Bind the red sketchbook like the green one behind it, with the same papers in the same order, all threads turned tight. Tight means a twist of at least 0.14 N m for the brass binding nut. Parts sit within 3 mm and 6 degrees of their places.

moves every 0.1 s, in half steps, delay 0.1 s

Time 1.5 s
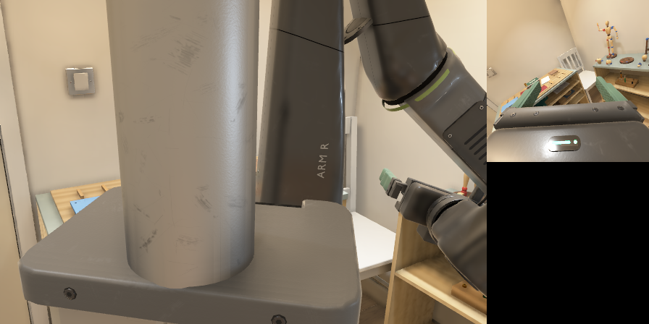C518 R574558407511507599595530488110e520472346

hold
R498500500 B502499501
B506496505
R500500502 B512491511
B519486517
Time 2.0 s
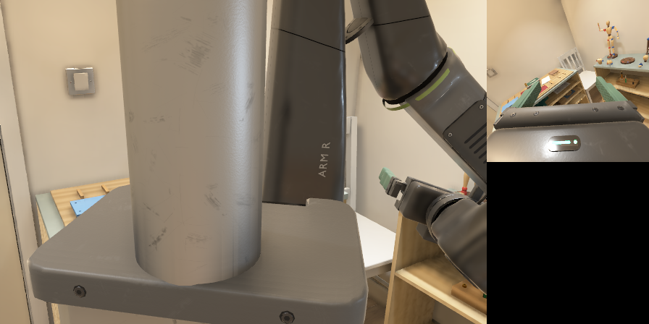C518 R574558410509507599595530489110e522472348

B525482522
B530478526
B536475531
B541472536
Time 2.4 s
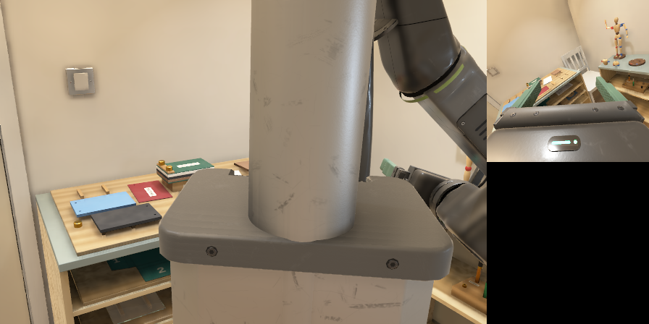C518 R580558426502507600595530496110e531472360

B545469539
B549466542
B552464545
B555462548
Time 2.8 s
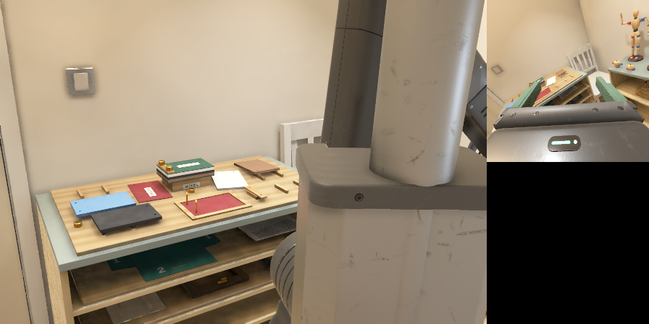C518 R585558453489507599595530509110e545472382

B557461550
B559460551
B560460552
B560460551
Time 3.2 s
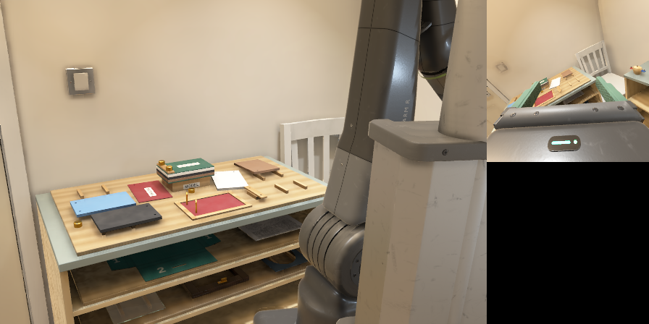C518 R587558482476507597593530521110e555472402

B559460551
B557461550
B555463548
B552464545
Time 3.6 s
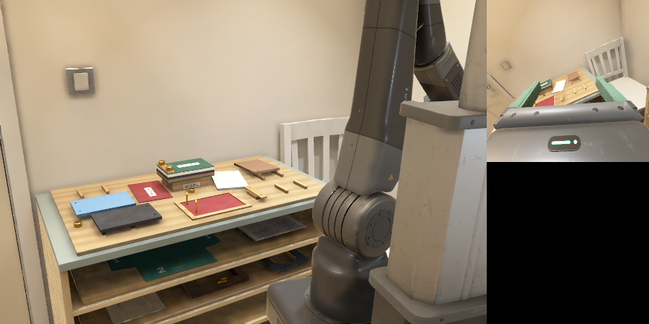C518 R583558519460507591588530537110e567472439

B549466542
B545469539
B541472536
B536475531
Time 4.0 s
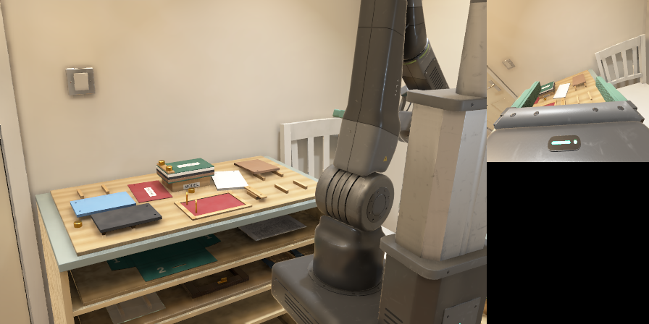C518 R578558541450507586584530546110e570472457

B530479526
B524483522
B518486517
B513490511
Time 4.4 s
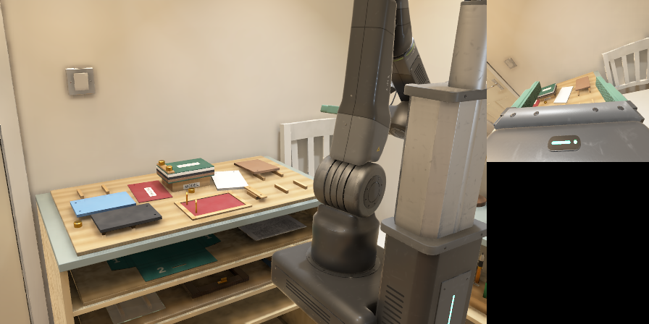C518 R572558558443507582580530553110e571472476

B506495505
hold
hold
hold
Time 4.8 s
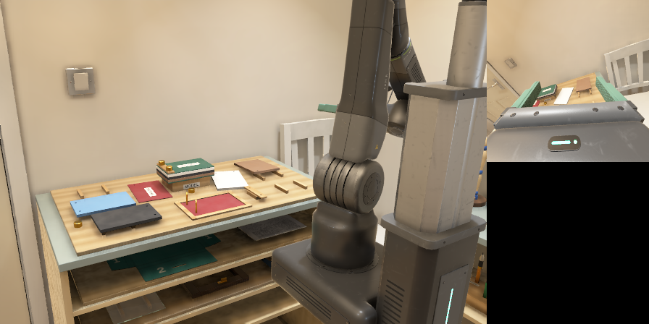C518 R571558559442507581579530553110e571472478

hold
R498502502500500498500
R496512504499494492500
R491526507498488482500
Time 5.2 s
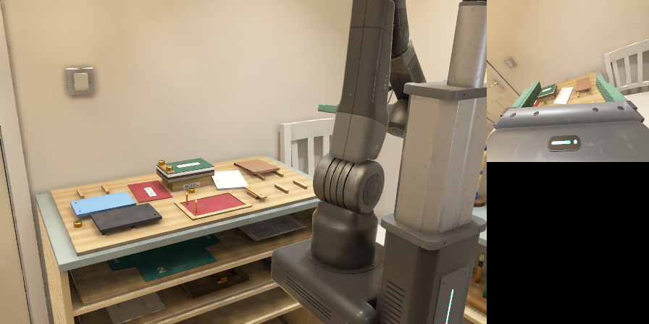C518 R571559560441509580579528555110e571472479

R487544515495478469500
R484558519496470459500
R486564523498464456500
R488568525498462454500
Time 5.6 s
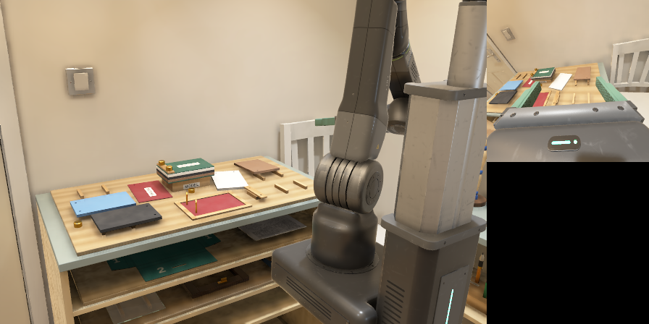C518 R568571564431528567571509570110e576474487

R489570527500460452500
R491570527505456448500
R495568534509454449500
R496568540511452449500
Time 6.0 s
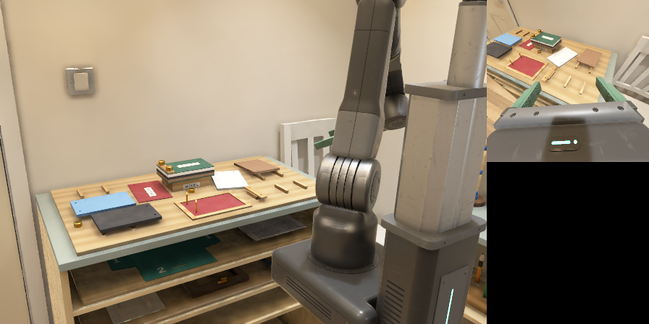C518 R566586570428553545543484589110e578477500

R498568546515448447500
R497564552517444447500
R494560562519442447500
R492558570523440448500
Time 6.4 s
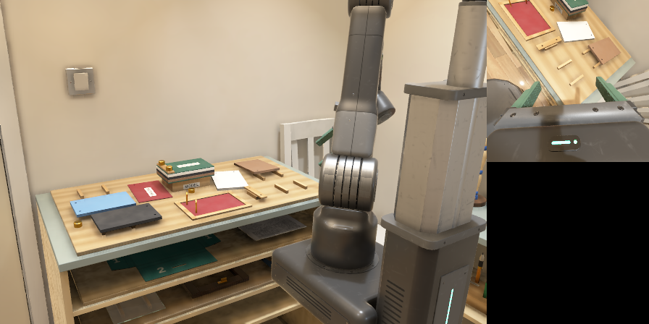C518 R566599580436572526500466594110e577481511

R485554581527438448500
R478548588529434448500
R467542597531432451500
R454536604532430453500
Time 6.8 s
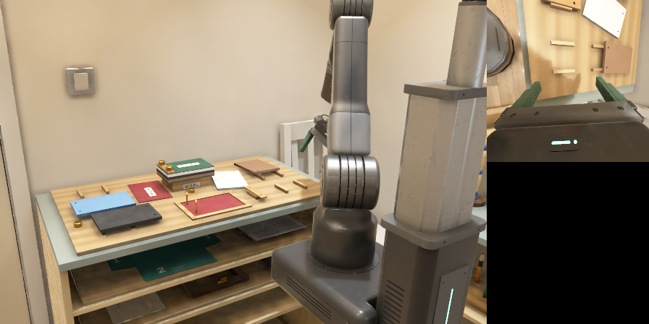C518 R561611602460590517437460567110e566490530

R442528605534430455500
R430520604534430457500
R419514599534432461500
R409510592533436465500
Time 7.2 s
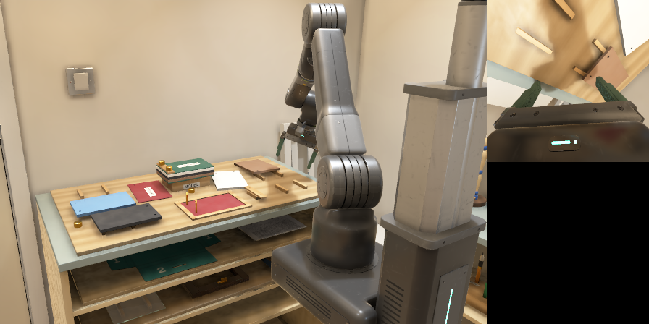C518 R546617625480595524404476514110e552499541

R402504583531440467500
R399502573531442471500
R406500560526450474500
R421498547522460480500
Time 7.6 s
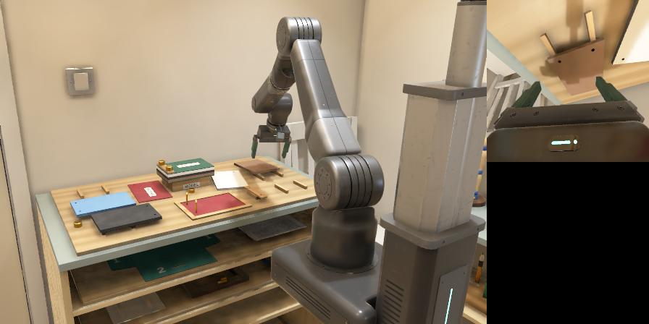C518 R527618640487592536404497473110e541505545

R443496531515472487500
R464496519511484493500
R483496509506492497500
hold
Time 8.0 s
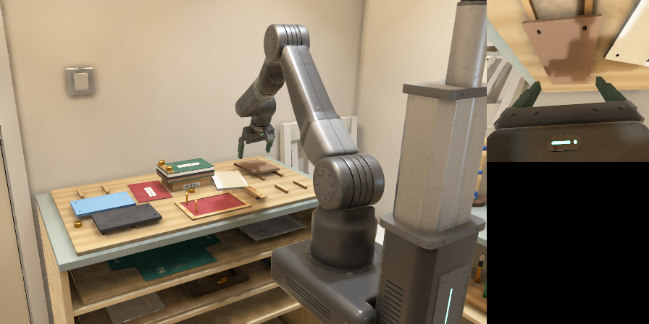C518 R516617646488589543411510456110e534510547

hold
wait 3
R500496496
hold
hold
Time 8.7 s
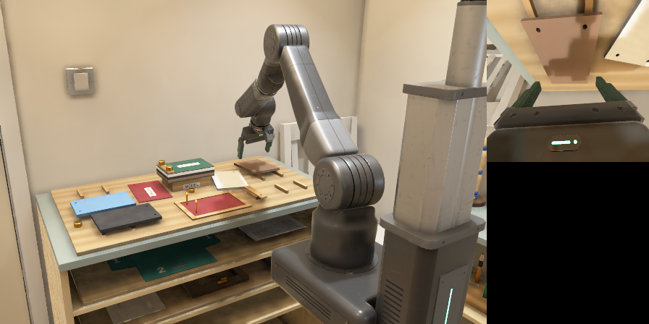C518 R516617646488589543411510456110e533509547

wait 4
R502502496494500497500
R503506494487502493500
R503512494477502490500
R503514492471502489500
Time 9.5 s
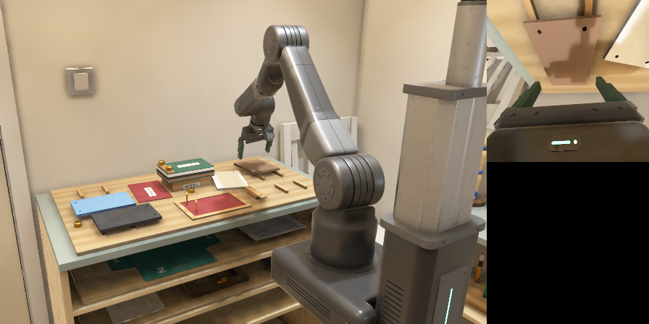C518 R516618645492592537411510456110e532512549

R505516492467502487500
R507516491465502485500
R505516490467502485500
R505516492469502487500
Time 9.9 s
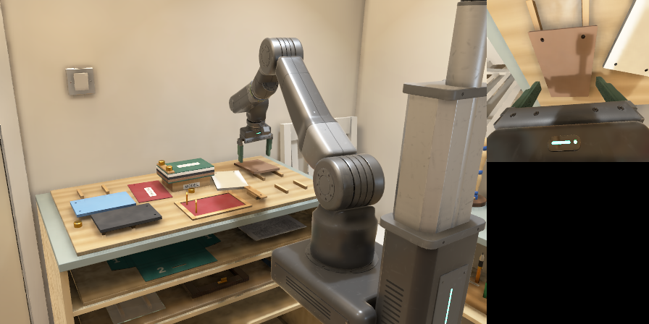C518 R517622644502599513411508455110e530523556

R505512492473502489500
R505510492481502492500
R503510494488500497500
R500514496494500503500
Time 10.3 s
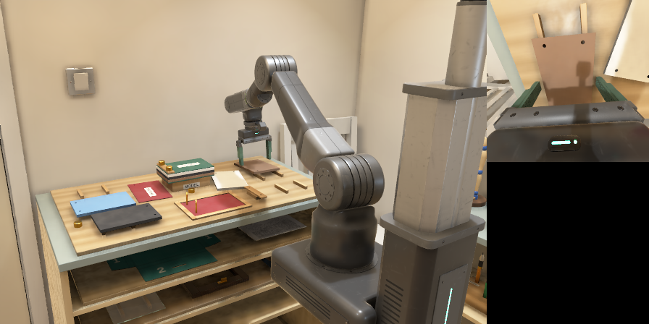C518 R518625643509600496411506454110e528533561

R502512498
R502508498
R506504501
R510500503500500502500
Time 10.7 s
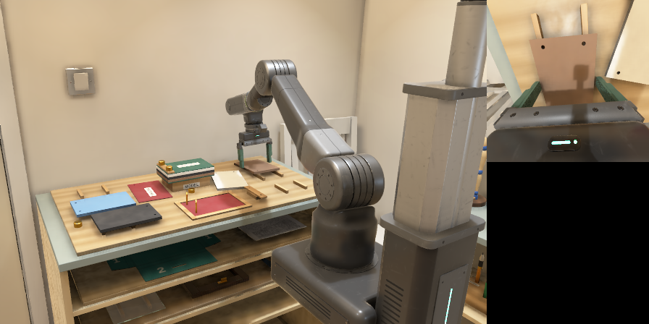C518 R518628643507600494411504454110e528534562

R510500503500500504500
R506502501498502504500
R502504498498502504500
R502506498
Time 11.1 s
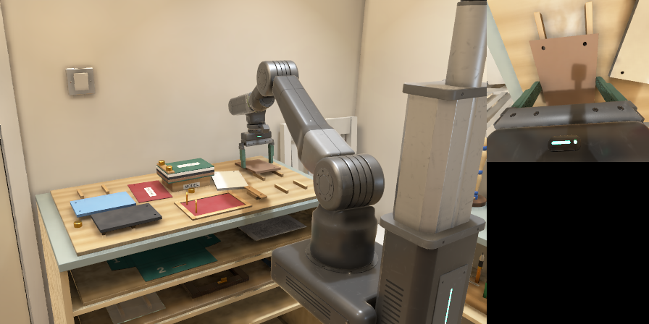C518 R520628644505600493411501455110e530535563

hold
hold
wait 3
R498502498500498498500
R496498498502498496500
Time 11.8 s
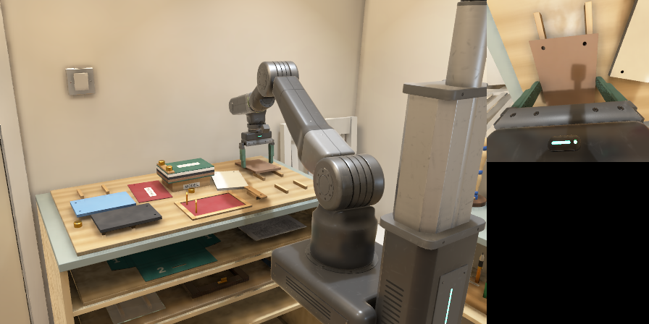C518 R520628644505600493411502455110e530535563

R500496500
R506496503500498500500
R508498503498498504500
R506500501497500506500
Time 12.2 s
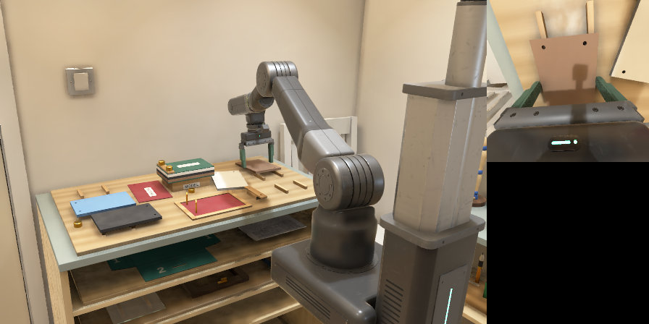C518 R520628644507600494411503454110e530535563

R504502498
R502506496498500502500
hold
hold
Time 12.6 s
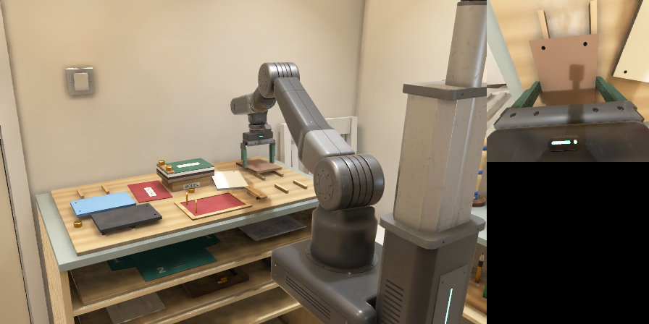C518 R521629645504600492411500454110e531536564

R500502498
hold
R500500498500500500490
R500500498500500500460
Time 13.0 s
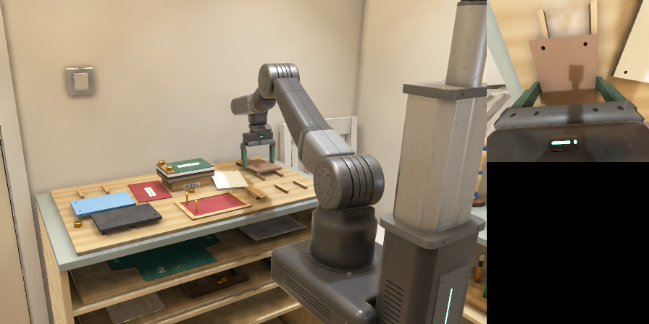C518 R521629645504600492411500454110e531536564

R500500498502500500490
R500498498502500500490
R500498498500500500490
hold
hold
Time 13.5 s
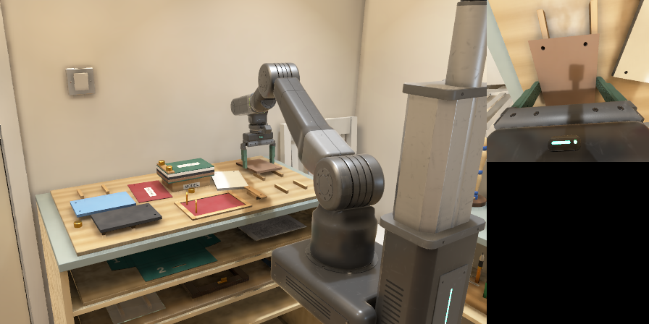C518 R521629645504600492411500454109e531536564

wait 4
R495480484500506500500
R489458467502514498500
R477436446504526498500
R467432427504536498500
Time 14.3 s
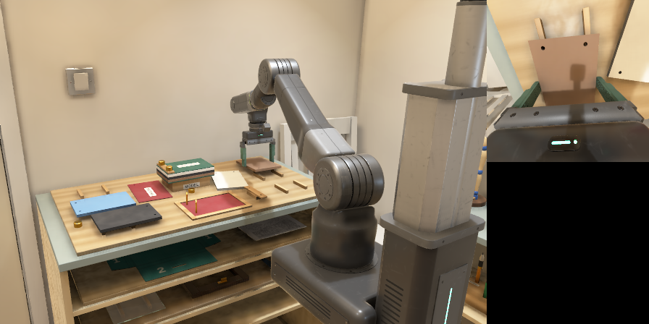C518 R520624640504600493408501461109e530526558

R460446406504546498500
R455466394502552498500
R454484385502556498500
R452494383504558498500
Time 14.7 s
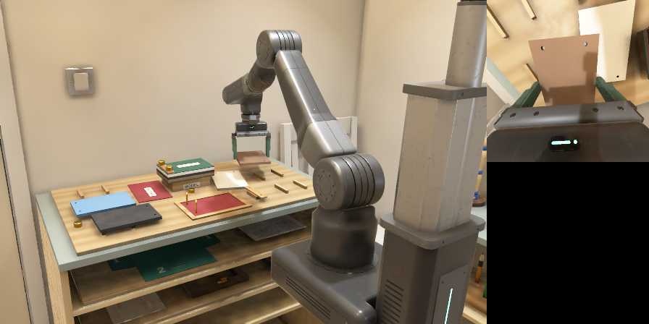C518 R512614623503600494400502490109e528511546

R450496383504558498500
R450496383504558498500
R452496383504558500500
R452496383504558500500
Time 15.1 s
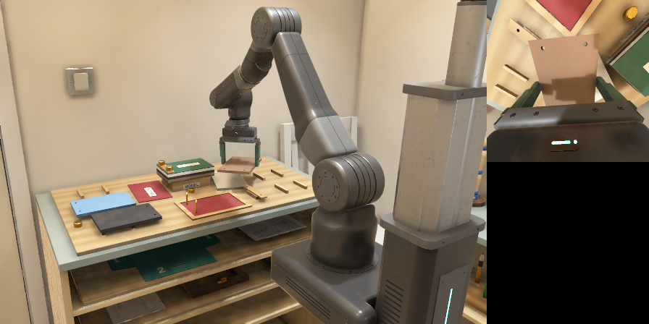C518 R500614594502600497408503539109e524496526

R452498383502558500500
R454500385502558500500
R459502396502552502500
R464506410502544502500
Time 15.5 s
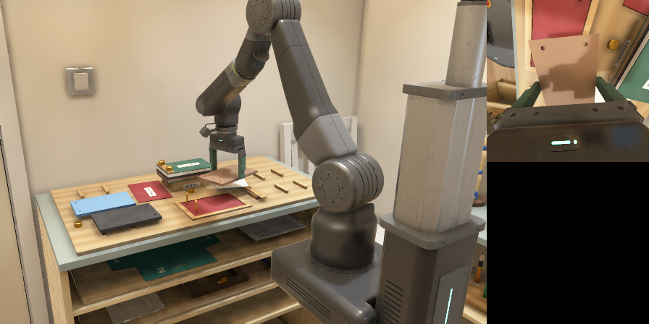C518 R491614572501600499429502570109e522490515

R476510438502532502500
R486512461500520500500
R494506481500510500500
hold
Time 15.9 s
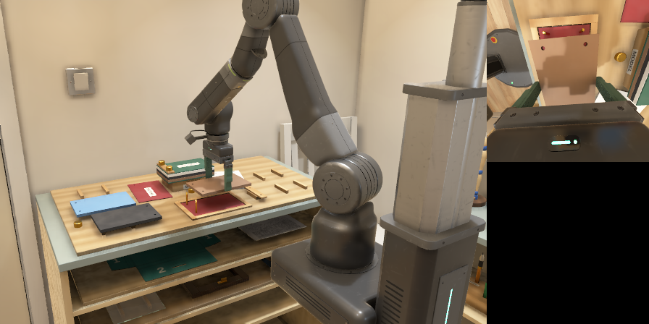C518 R485616557501600500449500586109e519488507

hold
hold
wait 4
R491500493
R481502488
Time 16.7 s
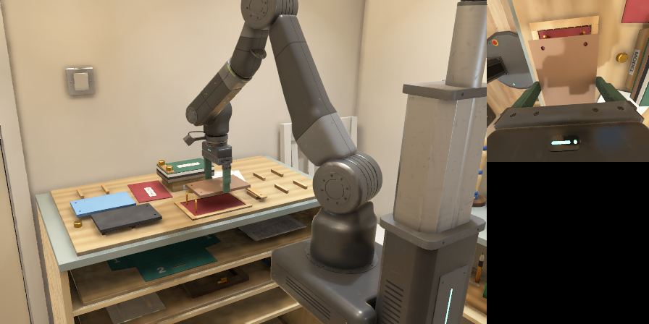C518 R485616557500600500450500586109e519488507

R481504488
R489504493
R496506496
R500510498
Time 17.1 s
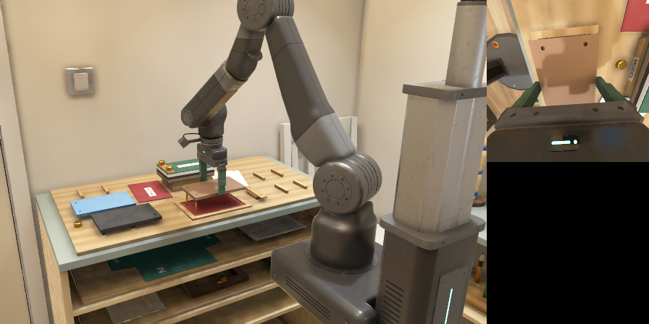C518 R481617555501600500450500586109e517489506

R502512498
R502512500
R502508498
R502506498
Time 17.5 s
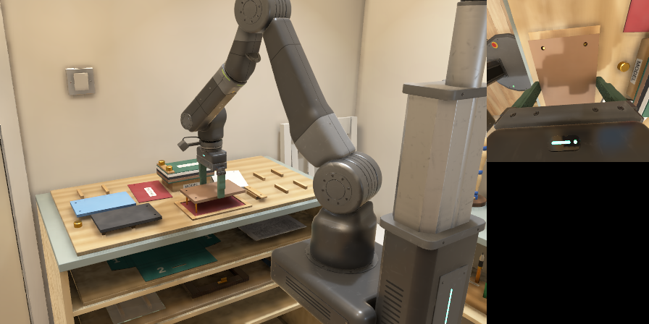C518 R481620555500600500450500586109e515490507

hold
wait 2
R502498500
hold
R500498500
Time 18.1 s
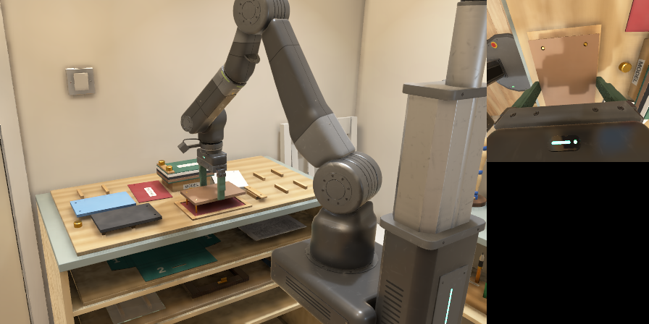C518 R481621555500600500450500586109e515490508

R500498498
R502502498
R502510498
R502516498
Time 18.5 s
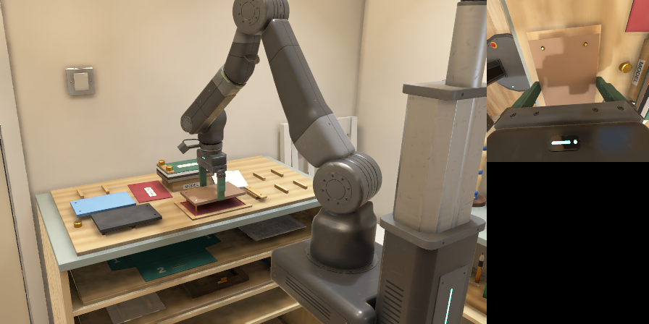C518 R481623555500600500450500586109e514491508

R502520498
R502524498
R502522498
R502516498
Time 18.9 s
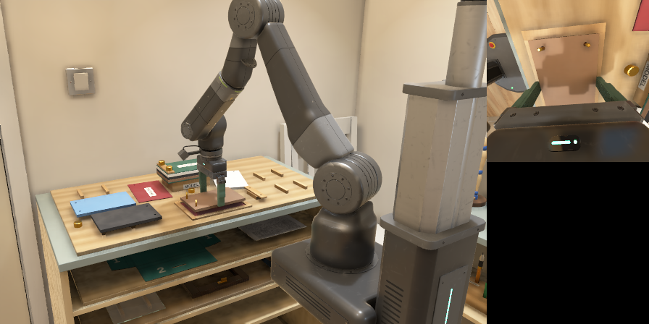C518 R481627555501600500450500586109e512493510

R502510500
R502508500
hold
hold
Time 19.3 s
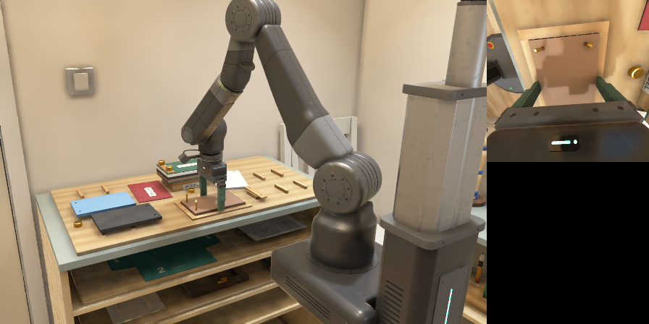C518 R481630555500600500450500586109e510495511

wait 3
R502500500
hold
hold
R502500500500502500510
hold
R502500498500500498500
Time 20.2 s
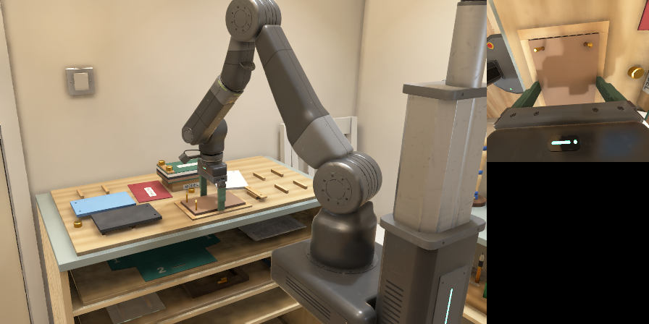C518 R481630555499600500450500587109e510495512

hold
hold
hold
hold
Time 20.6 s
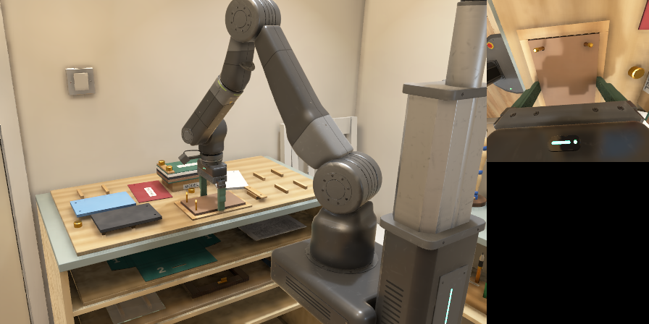C518 R481630555500600500450500586110e510495512

R496496496
R489494491
R479490486
R473486484
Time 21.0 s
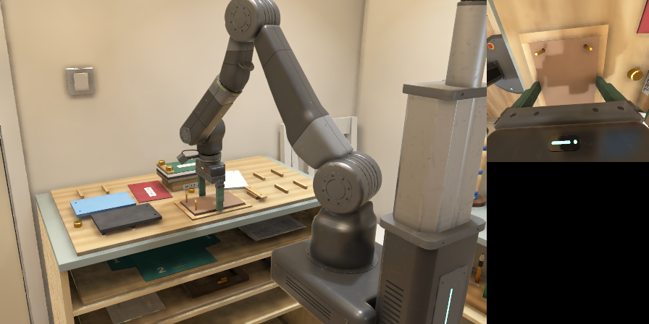C518 R479629554501600500450500586110e509495510

R468474481
R468462479500498502500
R471458483502482504500
R471458485503460506500
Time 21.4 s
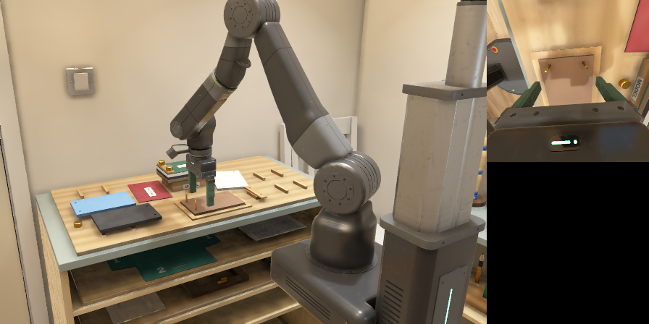C518 R472622550499600501445499584110e510492505

R463458485507434509500
R454460480513416513500
R450468477519408514500
R450478477523406514500
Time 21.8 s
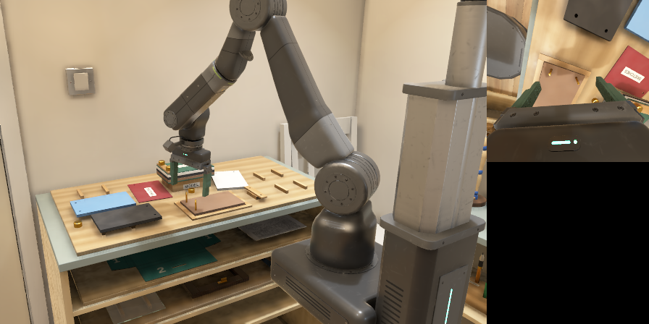C518 R462614546489599507409487539110e513488498

R448488479529406513500
R448494479531408511500
R448498477533408507500
R448498477534408503500
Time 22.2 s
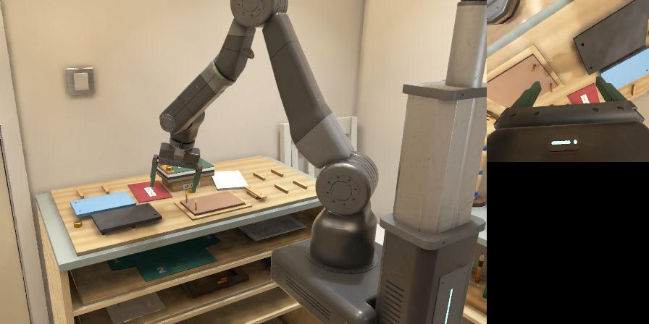C518 R452613542475596515405479477110e513487494

R446498477534408497500
R446498477535406493500
R446498477535406489500
R446498477533406487500
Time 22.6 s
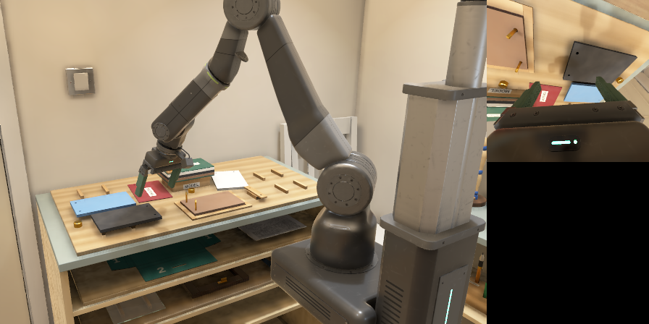C518 R438613536465592518451499413110e508489490

R444500477532406485500
R446504477532408485500
R452508478531416487500
R457508482529426491500
